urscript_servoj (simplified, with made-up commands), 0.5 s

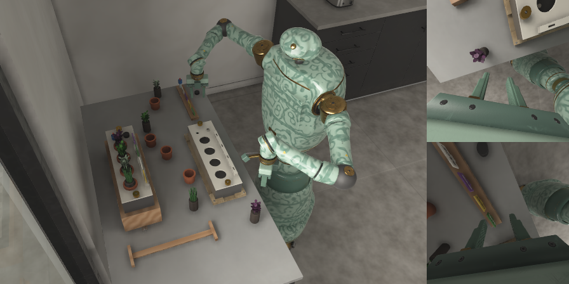R joints 75 89 -79 124 -126 98 123, 343 -408 118, 0 0 -100, -89 45 0, 50. L joints 79 60 -63 119 137 -133 -117, 411 284 205, 0 1 -100, -68 -74 -1, 38. Torso joints 351. Base. Camera 1076 1020 1438, -35 -60 -72, -87 50 0
right: servoj([1.3024, 1.5453, -1.3799, 2.1699, -2.2046, 1.7043, 2.1469])
right: rq_move(139)
left: servoj([1.3766, 1.0490, -1.0923, 2.0768, 2.3909, -2.3233, -2.0413])
left: rq_move(168)
set_torso([0.351])
set_base([0.000, 0.000, 0.0000])

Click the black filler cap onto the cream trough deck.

right: servoj([1.2908, 1.7885, -1.5655, 2.0137, -2.0694, 1.4209, 1.7192])
left: servoj([1.4321, 1.4084, -1.0875, 2.1867, 2.4884, -2.2565, -1.8176])
set_base([0.000, 0.000, -0.0001])
